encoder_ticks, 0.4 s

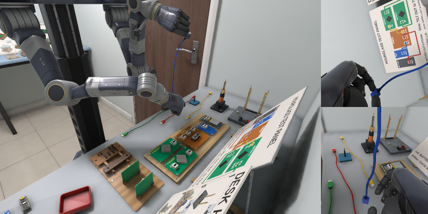R joints -7 48 -41 54 61 -61 -9, 513 158 73, -34 30 -89, 65 76 1, 13, tips 17 27 107, 17 67 108, 6 43 74, -10 40 66, -22 39 60. L joints -14 46 -2 119 -26 -99 -64, 531 216 386, 52 71 -47, -81 59 0, 2, tips 18 -34 107, 19 -58 108, 6 -45 62, -10 -43 56, -22 -42 51. Torso joints 604. Base. Camera 913 -362 491, -57 63 -53, 74 68 1
1966,2594,1586,2666,2747,1354,1947,13,17,27,107,17,67,108,6,43,74,-10,40,66,-22,39,60,1891,2574,2028,3397,1751,924,1321,2,18,-34,107,19,-58,108,6,-45,62,-10,-43,56,-22,-42,51,604,0,0,2048

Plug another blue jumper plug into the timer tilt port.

1966,2577,1568,2685,2744,1370,1965,13,17,27,107,17,67,108,6,43,74,-10,40,66,-21,39,60,1891,2572,2028,3397,1751,926,1322,0,19,-45,101,20,-49,103,6,-45,63,-10,-43,56,-21,-41,51,604,0,0,2048
